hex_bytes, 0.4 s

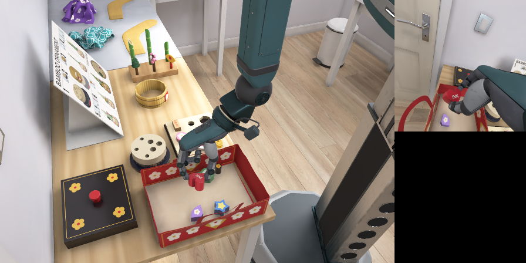R -2 573 426, -3 94 -35, -100 -2 3, 19, tips 15 22 125, 15 69 126, 7 44 65. Base. Camera 780, 0 71 70, 100 0 0

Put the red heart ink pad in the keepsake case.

4D67A45577358209DCF418008008008008008008008007F4800800800
